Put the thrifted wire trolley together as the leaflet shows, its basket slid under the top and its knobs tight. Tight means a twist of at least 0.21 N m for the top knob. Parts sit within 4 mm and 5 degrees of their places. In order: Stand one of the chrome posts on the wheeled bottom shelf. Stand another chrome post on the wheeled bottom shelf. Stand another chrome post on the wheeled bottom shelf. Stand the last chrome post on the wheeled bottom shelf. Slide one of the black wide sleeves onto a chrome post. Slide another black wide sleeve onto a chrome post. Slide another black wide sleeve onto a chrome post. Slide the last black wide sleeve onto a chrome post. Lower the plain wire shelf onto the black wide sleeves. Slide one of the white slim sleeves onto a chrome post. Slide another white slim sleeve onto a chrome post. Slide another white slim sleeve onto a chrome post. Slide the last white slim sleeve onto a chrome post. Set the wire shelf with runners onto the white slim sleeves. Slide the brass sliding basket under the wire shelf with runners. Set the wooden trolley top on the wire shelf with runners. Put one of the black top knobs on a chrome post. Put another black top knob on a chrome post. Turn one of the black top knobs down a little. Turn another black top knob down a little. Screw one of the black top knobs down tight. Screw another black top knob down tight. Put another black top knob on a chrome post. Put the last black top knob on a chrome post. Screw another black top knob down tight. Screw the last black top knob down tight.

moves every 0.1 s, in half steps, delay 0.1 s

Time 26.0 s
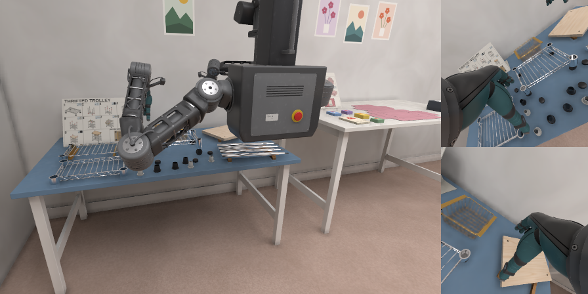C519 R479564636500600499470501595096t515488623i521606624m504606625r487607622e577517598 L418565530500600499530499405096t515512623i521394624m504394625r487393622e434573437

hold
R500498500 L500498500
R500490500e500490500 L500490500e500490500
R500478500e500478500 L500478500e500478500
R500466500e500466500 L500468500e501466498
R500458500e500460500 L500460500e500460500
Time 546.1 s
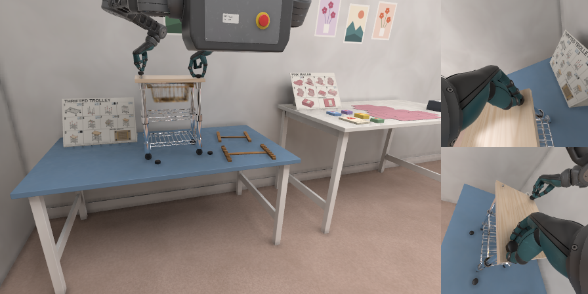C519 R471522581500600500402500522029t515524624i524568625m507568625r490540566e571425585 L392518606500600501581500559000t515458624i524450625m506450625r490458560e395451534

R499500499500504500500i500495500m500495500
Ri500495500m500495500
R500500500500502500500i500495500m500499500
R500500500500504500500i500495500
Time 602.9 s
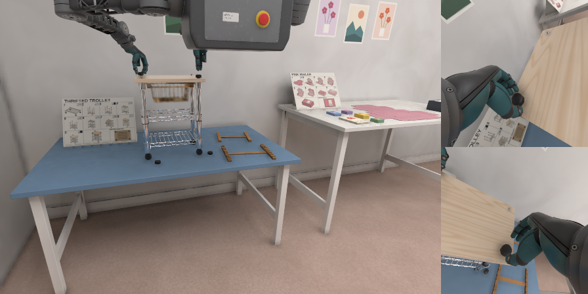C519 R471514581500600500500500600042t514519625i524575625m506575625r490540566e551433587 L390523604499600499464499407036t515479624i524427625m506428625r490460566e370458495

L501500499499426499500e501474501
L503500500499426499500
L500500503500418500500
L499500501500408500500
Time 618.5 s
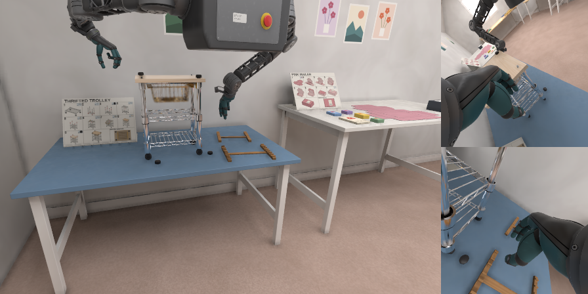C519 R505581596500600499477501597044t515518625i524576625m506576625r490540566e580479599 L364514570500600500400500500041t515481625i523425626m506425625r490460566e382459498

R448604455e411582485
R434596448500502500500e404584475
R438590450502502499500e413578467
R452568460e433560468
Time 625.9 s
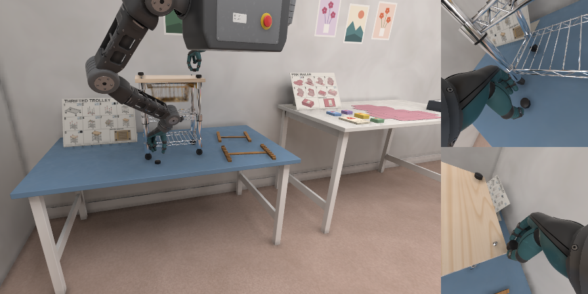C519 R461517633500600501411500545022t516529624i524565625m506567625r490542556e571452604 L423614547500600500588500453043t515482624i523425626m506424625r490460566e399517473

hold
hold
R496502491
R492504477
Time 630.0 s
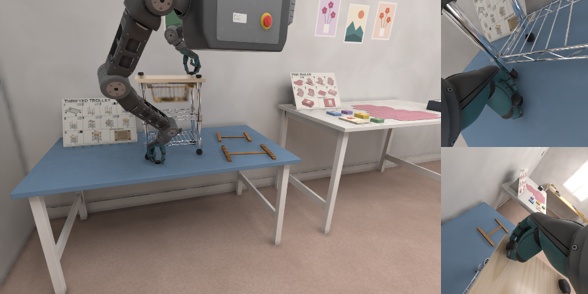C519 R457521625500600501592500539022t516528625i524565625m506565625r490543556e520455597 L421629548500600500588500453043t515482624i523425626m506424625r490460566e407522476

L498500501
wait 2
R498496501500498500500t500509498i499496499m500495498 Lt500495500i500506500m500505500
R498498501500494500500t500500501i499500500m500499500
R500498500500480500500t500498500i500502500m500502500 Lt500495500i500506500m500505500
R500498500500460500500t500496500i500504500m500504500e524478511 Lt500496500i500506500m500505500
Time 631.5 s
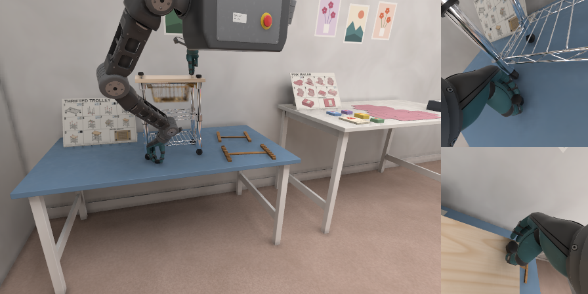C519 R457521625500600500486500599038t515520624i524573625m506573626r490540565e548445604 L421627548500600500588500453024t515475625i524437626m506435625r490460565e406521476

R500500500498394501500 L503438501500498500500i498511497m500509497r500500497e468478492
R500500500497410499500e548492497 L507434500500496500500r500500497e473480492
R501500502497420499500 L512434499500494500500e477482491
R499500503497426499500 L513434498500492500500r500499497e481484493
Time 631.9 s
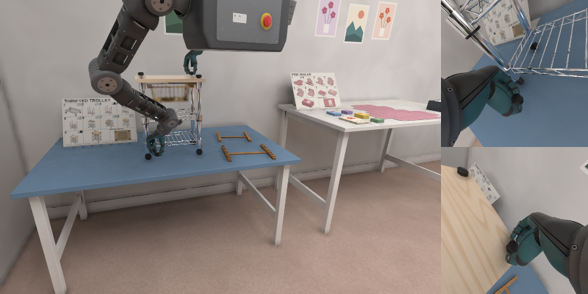C519 R457521625501600501423500564038t515520624i524573625m506573626r490540566e563444604 L422616548500600500589500454022t515473624i524436626m507435625r490460561e400517474

R501502504498432501500 L516432499500490500500e485486496
R499500503498434501500e511540505 L518432498500490500500e486488497
R500500500498432501500e504560507 L519430497497490499500r500499498
R500502500499428498500 L521426498497490499500
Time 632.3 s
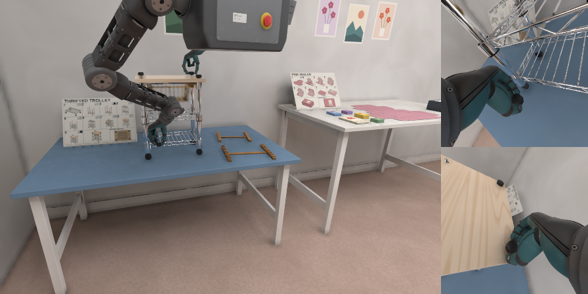C519 R457521625500600501402500521038t515520624i524573625m506573626r490540566e566447604 L425603548500600501592500460022t515473624i524437626m507435625r490459559e397514473

R501500502500426500500 L522422497500488500500
R500500500500420500500 L525418498500488500500r500499498
R500500500498410501500 L527404497500484500500e494492513
R499500498499396498500 L531390499500482500500e496490522
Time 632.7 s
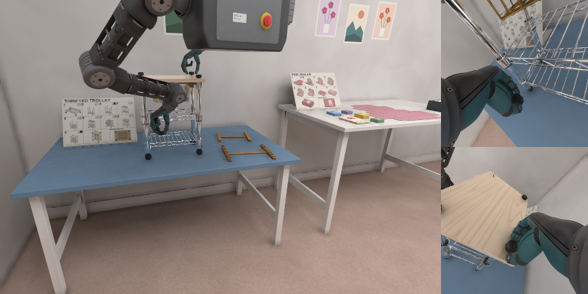C519 R457521625500600501404501471038t515520624i524573625m506573626r490540566e563458605 L429587547500600500595500467022t515473624i524437626m507435625r490458557e395513473

R498500501500386500500 L525380498498480501500e498490526
R498500501500382500500 L518382495497478499500e489470541
R500500500499390498500 L494396494499474498500e461424560
R498498501501398497500 L468414495500472500500e442388561
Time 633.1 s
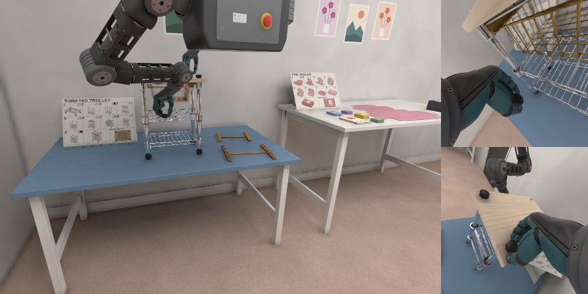C519 R457521625499600500449500414038t515520624i524573625m506573626r490540566e543463604 L434564546500600500598500481022t515473624i524437626m507435625r490457555e394510478

R498498501501408497500 L438424493498468501500e442380539
R500498500501414497500 L416428489497460499500e447394504
R500500500502432496500 L398426488497454499500e451404480
R500498500503460498500 L388424491499452498500e456412467
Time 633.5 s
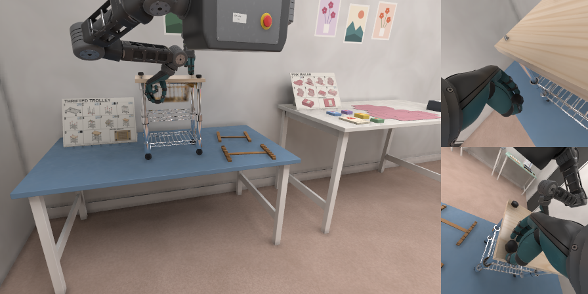C519 R457521625499600499512499401038t515520624i524573625m506573626r490540566e519463596 L424548545500600501600500503022t515473624i524437626m507436625r490457555e383488485

R501498502 L396422495499454498500e466414470
L420424506499458498500e479416490
L454422521498464501500e494412523
L495422542498470501500e509414554
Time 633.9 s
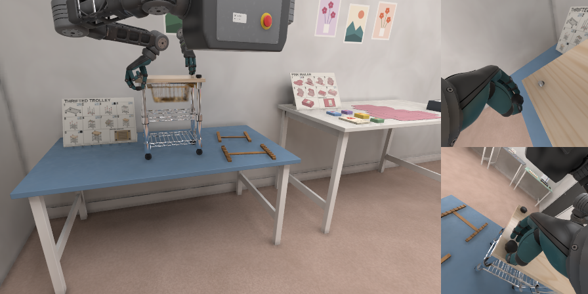C519 R457521625500600500530500404038t515520624i524573625m506573626r490540566e514463593 L404533544501600500594499534022t515473624i524437626m507436625r490457555e376471480

Re500496500 L524428551500478500500e522422569
Re498496501 L533446545500486500500e524440561
L524468529500492500500t503481495e519462540
hold
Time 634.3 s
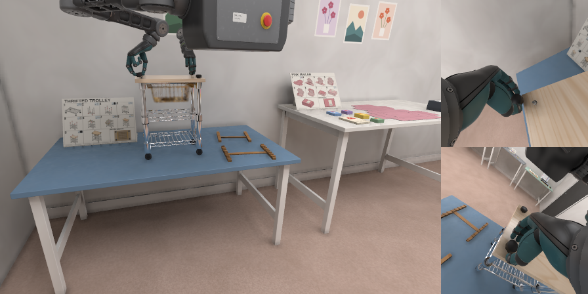C519 R457521625500600500529500404038t515520624i524573625m506573626r490540566e513463593 L405520552500600500587500549022t515473624i524437626m507436625r490457555e379456491

L503496505500498500500
hold
hold
hold
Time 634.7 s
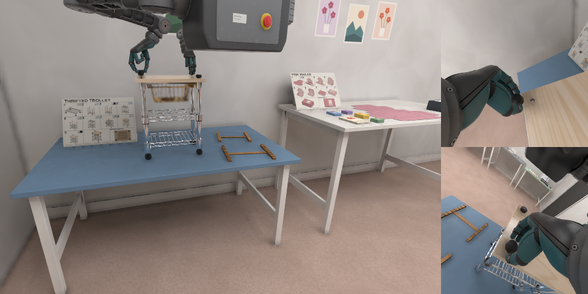C519 R457521625500600500529500404038t515520624i524573625m506573626r490540566e513462593 L406517554500600500586500551022t516473624i524436626m507436625r490457555e380453494

L499502510
L496504519e510486515
L493506533e514476524
Re497504499 L491506537e519474528
L493508529e516476523
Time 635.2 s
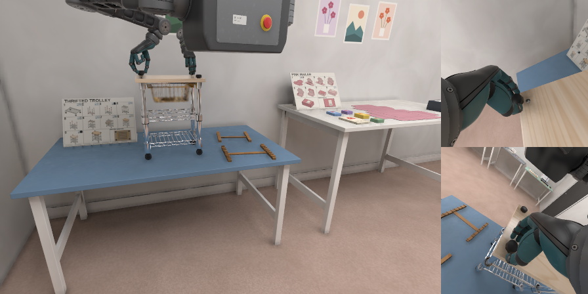C519 R457521625500600500529500404038t515520624i524573625m506573626r490540566e513463593 L406518558500600500586500551022t516473624i524436626m507436625r490457555e382452496

L496512515e511484512
hold
hold
hold
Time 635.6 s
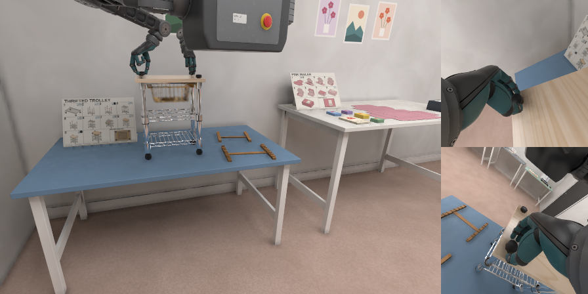C519 R457521625500600500529500404038t515520624i524573625m506573626r490540566e514463593 L405520562500600500586500551022t516473624i524436626m507436625r490457555e384448500

hold
L500502500
L497504499
L496508498e501492502
L498510497e503482501
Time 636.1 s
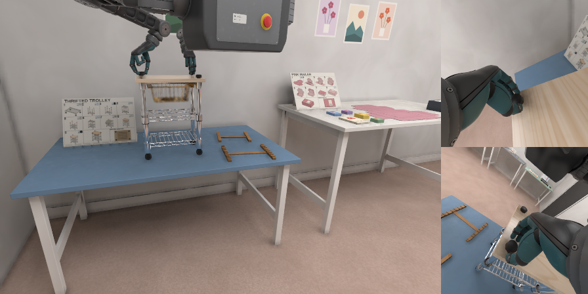C519 R457521625500600500529500404038t515520624i524573625m506573626r490540566e514463593 L405520562500600500586500551022t516473624i524436626m507436625r490457555e384448499

L498508497e504482502
L498510497t501482495i498512496m499508497
L502500499
hold
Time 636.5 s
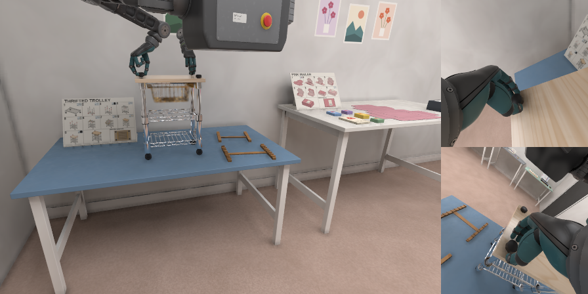C519 R457521625500600500529500404038t515520624i524573625m506573626r490540566e513463593 L404521561500600501586500551022t516474624i524437626m507436625r490457555e384445500

L502500499
hold
hold
hold
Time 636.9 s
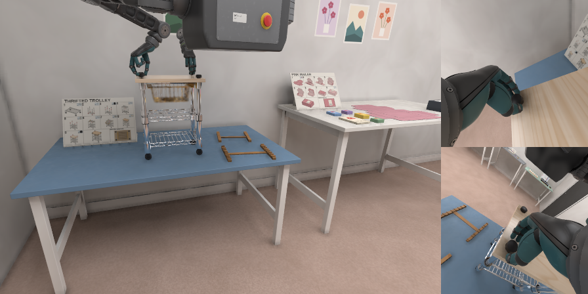C519 R457521625500600500529500404038t515520624i524573625m506573626r490540566e513463593 L404521561500600500586500551022t516474624i524437626m506436625r490457555e384445500

hold
R500500500500502500500t500502500i500499500m500497499 L503500501500524500500e501476494
R500500500500504500500t500504500i500496500m500495499 L505500504500552500500
R500502500500504500500m500495500 L504498502500584500500e488462465
R500502500500506500500t500504500i500496500m501496500 L501498502500606500500e468484435
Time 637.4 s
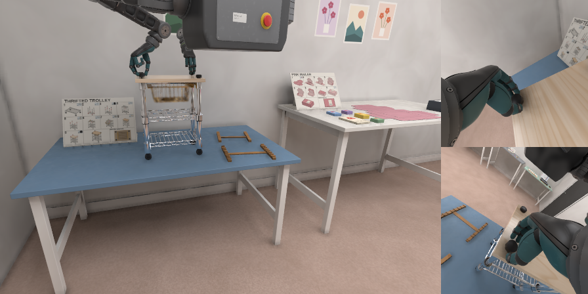C519 R457521625500600500528500404034t515522624i524572625m506571625r490540566e514463593 L404521561500600500593500537022t516474624i524437626m506436625r490457555e384442498

R500500500500516500500t500503500i500496500m501496500 L500498500500618500500
R500500500500534500500t499503500i500496500m500495500 L500500500503620501500e459498400
R501502502500568500500t499503500i500496500 L500500500503620501500
R501502502501598502500t500499500i499500500m499500500 L500498500503620501500e470506387
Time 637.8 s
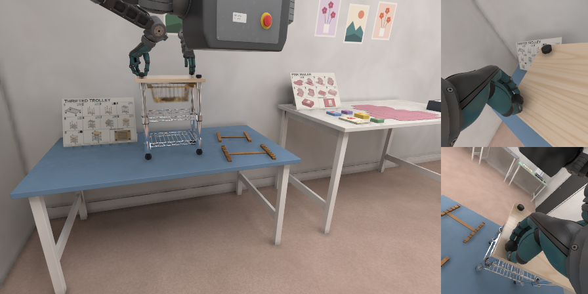C519 R457521625500600500517500401026t515525624i524567625m507566625r490540566e517463595 L405521561500600499592499462022t516474624i524437626m506436625r490457555e378440483

R503500501501608502500t502506499i499497499m500498499r500500499e639500549 L500498500502614499500
R502498499501606502500t503512497i499494499m500495498r500500497 L498498501502606499500
R499498498499596503500t502517496i499492498m500492497 L496500501502592499500e494502437
R500498500499582503500r500500497 L496500501502578499500
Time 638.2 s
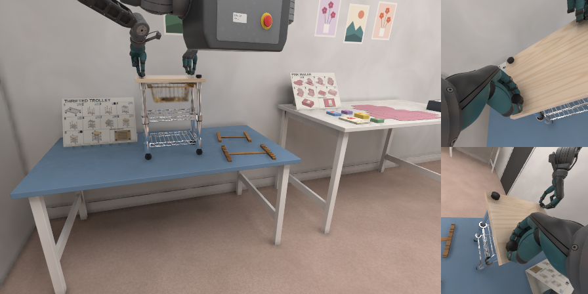C519 R457522625501600501451501413024t515527624i524566625m506565625r490540565e542463604 L405521561500600499538499407022t516474624i524437626m506436625r490457555e373441463

R500498500499572503500t502517496i499492498m500492497r500500497e574486506 L498500501502568499500
R498498501501570502500m500491497 L498498501500558500500
R498498501501576502500r500500497e559462502 L498496501500536500500
R498498501501582502500r500501497 L498496501500516500500
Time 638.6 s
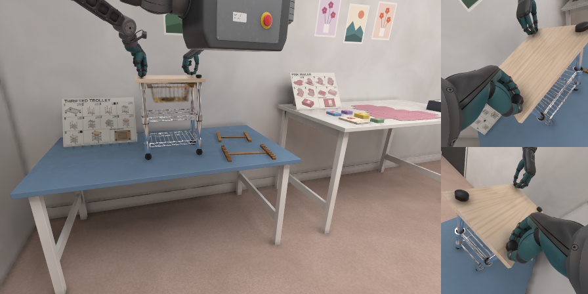C519 R457522625501600501413501450022t514528624i524565625m506564625r490540561e558461605 L405521561500600499490499401022t516474624i524437626m506436625r490457555e373439458

R500498500501582502500e538444496 L500496500
R500498500501576502500 Le497510492
R498498501500570500500t502517495m499492497r500501498 L500498500
R497498499498566501500 Lt500482495m500507497
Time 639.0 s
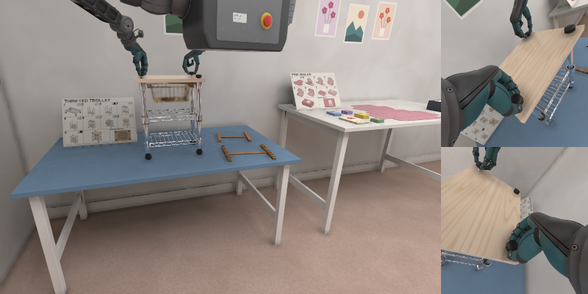C519 R457521625501600501400501502022t514527624i524564625m507564625r490541558e566451604 L405520561500600500483500402022t516474624i524437626m506436625r490457555e373440458

R497498499500568500500e496478498 L498496501
R498498501501572502500r500501499
R498498501501576502500
R498498501501582502500
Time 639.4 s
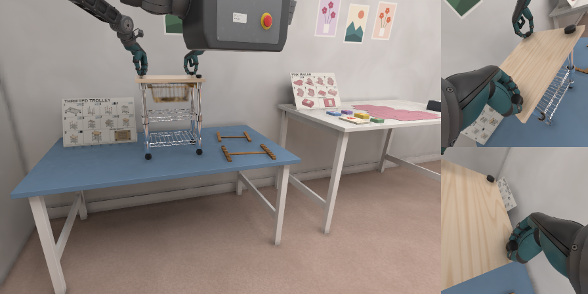C519 R457522625501600500412501547022t514527624i524564625m506564625r490542556e565446604 L405520561500600499483499402022t514473624i524437626m506436625r490457555e373441457

R497498502501596502500
R497496502501610502500e423498501
R498496501502620499500 Lt503482495
R498496501502622499500e391504491
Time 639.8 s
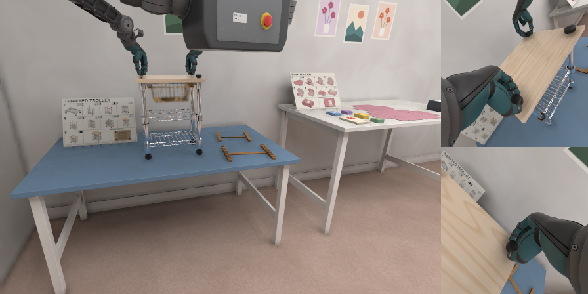C519 R457522625499600500456500590022t514527624i524564625m506564625r490543556e556446604 L405520561500600499483499402022t514473624i524437626m506436625r490457555e373441457

R498496501502624499500 Le498506497
R498496501502622499500
R498496501500622500500e400530476
R498496501500622500500t505517495
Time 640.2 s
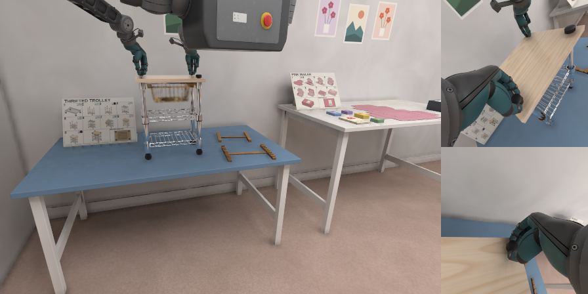C519 R457522625499600501537500593022t513527624i524564625m506564625r490543556e536448602 L405520561500600499483499401022t515474624i524437626m506436625r490457555e372442457

R498496501499624498500e409528465
R499496498499618498500
R499496498499604498500e433522465
R499496498499582498500
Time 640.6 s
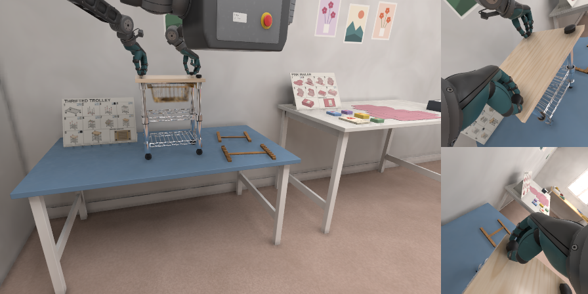C519 R457522625499600501593500536022t514528624i524564625m506565626r490543556e519454596 L405520561500600499483499402022t515474624i524437626m506436625r490457555e372442457

R498496501497548499500
hold
R500496500
R499496498500500500500
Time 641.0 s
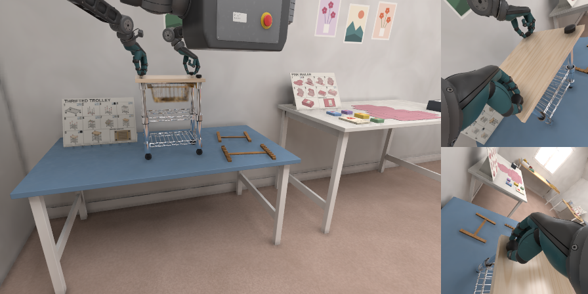C519 R457522625500600501600500498022t514528624i524565625m506565625r490543556e513457593 L405520561500600499483499402022t515474624i524437626m506436625r490457555e372442457

hold
hold
hold
hold
hold
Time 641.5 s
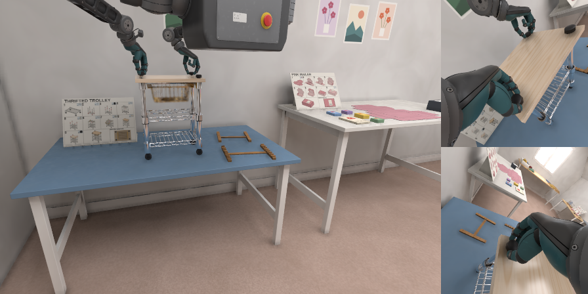C519 R457522625500600501600500499022t515528624i524565625m506564625r490543556e513457593 L405520561500600499483499402022t515474624i524437626m506436625r490457555e372442457

R498494501
R498492501
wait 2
R498494501500498500500t501514496 L501496502500482500500e498514497
R498494501500494500500t501506499i499496499m500496499e500486500 L500494500500462500500
R498494501500484500500t500499500i500501500m500501500e505484504 L500498500500438500500e494532499
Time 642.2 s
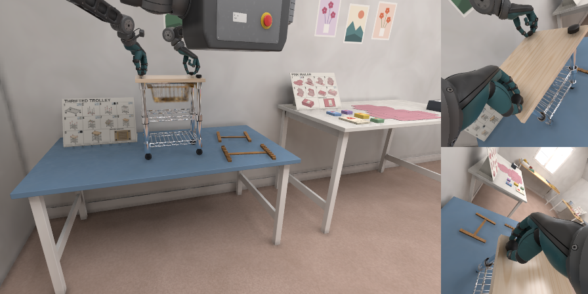C519 R457522625500600501600500499022t515528624i524565626m506565626r490543556e513457593 L405520561500600499490499401022t515474624i524437626m506436625r490457555e372442457

R498494501500474500500t500498500i500503500m500503500 L498498501500422500500e496534519
R498496501500456500500t500496500i500504500m500504500 L498500501500406500500
R499498503500424500500t500493500i500506499m500507499r500499503 L499498503500394500500
R500502500500396500500t500495500m500507499r500499505e558460529 L501500502500384500500e512490598
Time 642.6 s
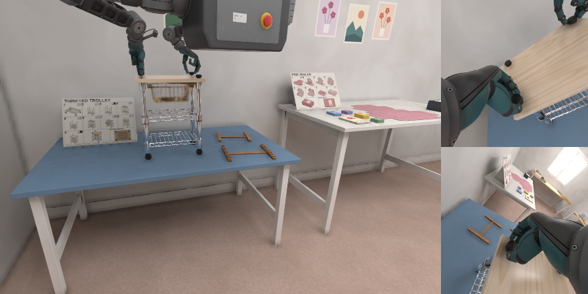C519 R457521625500600501597500523030t515525624i524569626m506569626r490543556e515454594 L405519561501600499544499410022t515474624i524437626m506436625r490457555e372448460

R503500501499382498500i500503500m501505499r500499506 L503502501500380500500
R500500500499380498500m501501500r500499506e583452527 L501500502498378501500
R500500500497380499500m500499500r500499505 L502502499496378501500
R500500500498380501500e597466522 L503500501496378501500e540508603
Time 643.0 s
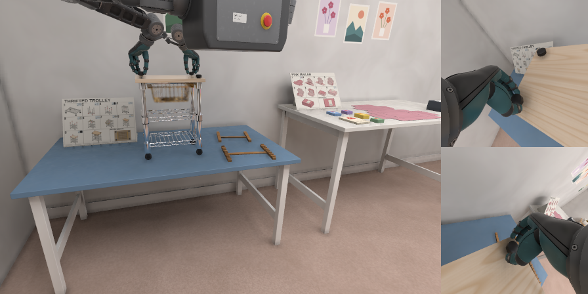C519 R457521625500600501551499586039t515521624i524574626m507574625r490541563e529446599 L405519562501600501596499471022t515474624i524437626m506436625r490457555e375448480

R503502501498380501500m500499500r500499502 L504502499496380498500e548480593
R500502500500380500500 L504500499497396499500e548456576
R500502500499380498500 L500498500497434499500e534462547
R500500500498386501500 L500498500497472499500
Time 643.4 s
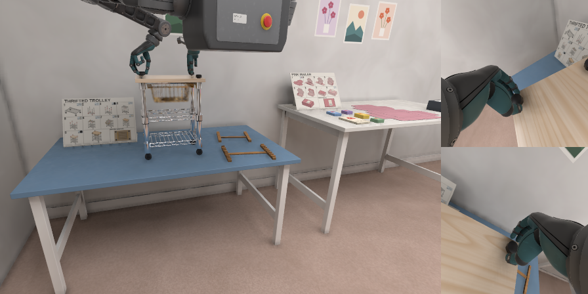C519 R457521625501600501470499595038t515520624i524573626m506573625r490540566e548441603 L405520561500600501589500545022t515474624i524437626m506436625r490457555e383445498

R501500502498400501500e568500500
R500502500498414501500e544496497
R499500503497424499500 Le504492502
R501502502497430499500
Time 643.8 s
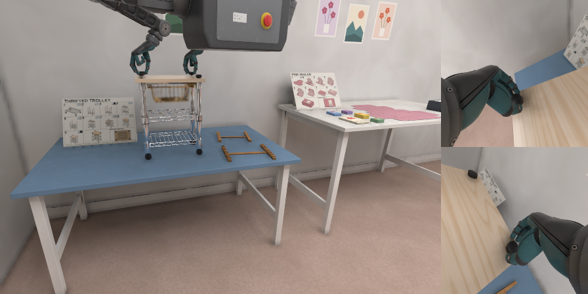C519 R457521624501600501417500556038t515520624i524573626m506573625r490540566e562440603 L405520561501600500587500550022t515474624i524437626m506436625r490457555e385443500

R499500503498434501500
R498500501498436501500e517556508
R501500502500434500500
R504502502499430498500
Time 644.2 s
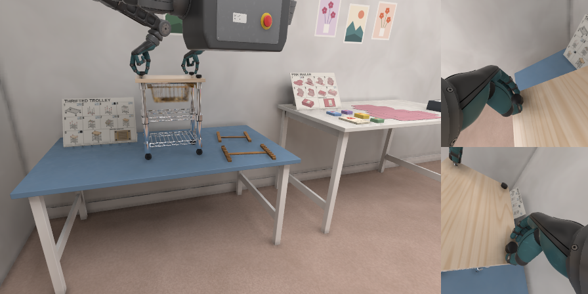C519 R456521625500600500401500514038t515520624i524573626m506573625r490540566e565445604 L405519561501600500587500550022t515474624i524437626m506436625r490457555e385442500

R501500502500426500500
R500500500498420501500 Lt503481495i498513496m500507498
R499500498500406500500e437540503
R500500500500394500500
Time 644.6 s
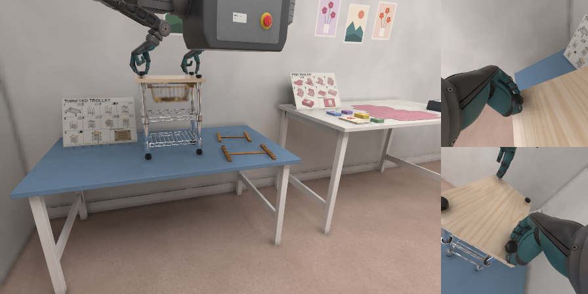C519 R457521625500600500407500463038t515520624i524573626m506573625r490540566e562457605 L405520561501600500587500550022t515474624i524437626m506436625r490457555e385442500

R497500499500386500500
R498500501499382498500e362514481
R497500499501378497500
R498498501501380497500
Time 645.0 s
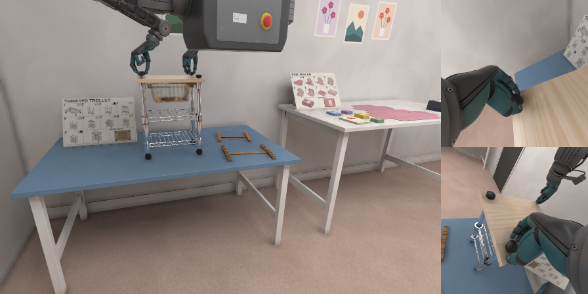C519 R457521625499600500460500408038t515520624i524573626m506573625r490540566e542462604 L405519561501600500587500550022t516474624i524437626m506436625r490457555e386442500

R499500498501396497500
R502498499501416497500
R501498502502450496500
hold
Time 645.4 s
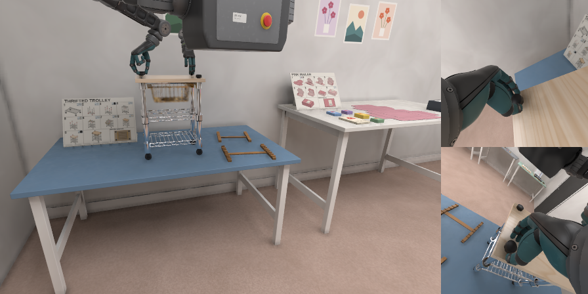C519 R457521625499600499526499403038t515520624i524573626m506573625r490540566e517463594 L405520561501600500587500550022t516474624i524437626m506436625r490457555e386442500

R501500502503496498500
hold
hold
hold
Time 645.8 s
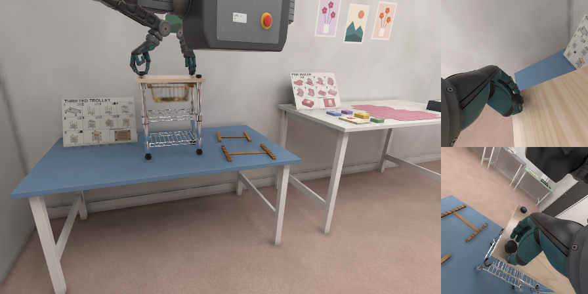C519 R457521625500600500530500405038t515520624i524573626m506573625r490540566e513463593 L405520561501600500587500550022t516474624i524437626m506436625r490457555e386442500

hold
hold
R501502502
R501504502
R501504502
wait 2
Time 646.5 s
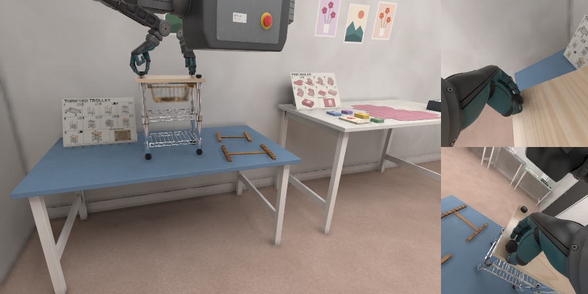C519 R457522625500600500530500404038t515520624i524573626m506573625r490540566e513463592 L405520561501600500587500550022t516474624i524437626m506436625r490457555e385442500

L501496497
L502492492e502482496
L504490478e501472490
L510492464e496476483
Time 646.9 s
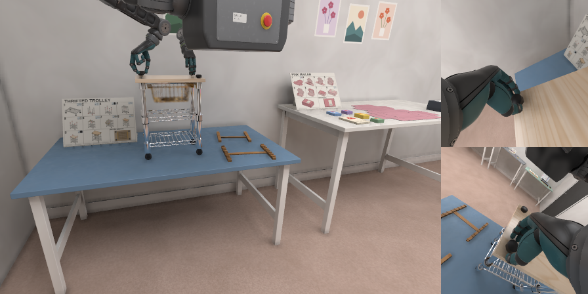C519 R457522625500600500530500404038t515520624i524573626m506573625r490540566e513464592 L405519560501600500587499550022t516474624i524437626m506436625r490457555e385441500

L509496460e490488478
L507498467e494492484
L502500482e496496491
hold
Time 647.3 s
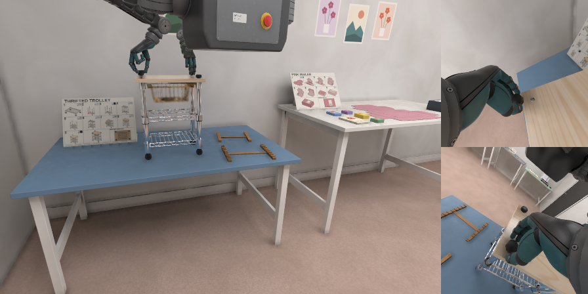C519 R457522625500600500530500404038t515520624i524573626m506573625r490540566e513464592 L407518553501600500587500550022t516474624i524437626m506436625r490457555e384437496

hold
hold
L498502508
L496502519
L492504532
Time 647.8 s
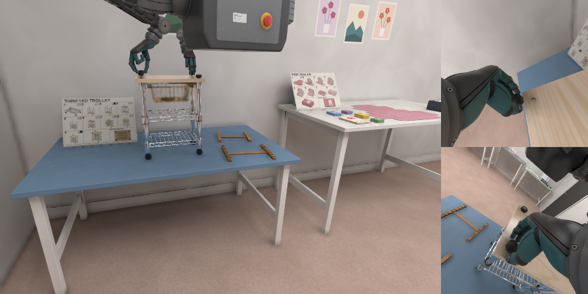C519 R457522625500600500530500404038t515520624i524573626m506573625r490540566e513463592 L407518554501600500587500550022t516474624i524437626m506436625r490457555e384437496

L488508537
L490510528
L493508514
L496504505
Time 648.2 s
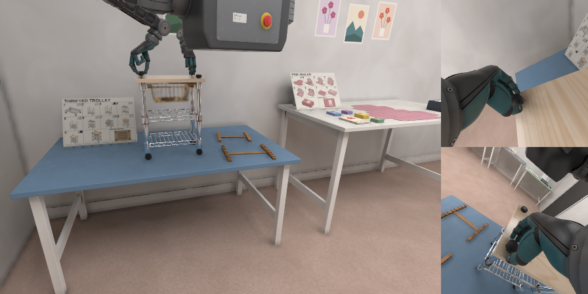C519 R457522625500600500530500404038t515520624i524573626m506573625r490540566e513463592 L405519560501600499587500550022t516474624i524437626m506436625r490457555e386439500

hold
hold
hold
L499502498
L498504497
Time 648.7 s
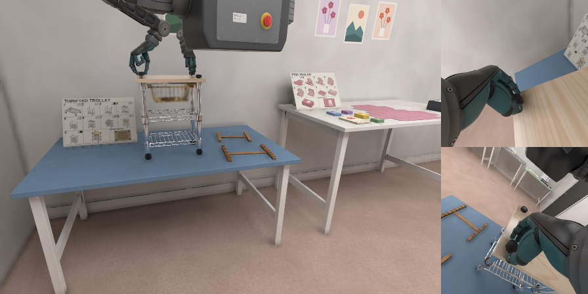C519 R457522625500600500530500404038t515520624i524573626m506573625r490540566e513463592 L404520561501600500587500550022t516474624i524437626m506436625r490457555e386439500

L498508497
L498510497
L498510497
L500500500
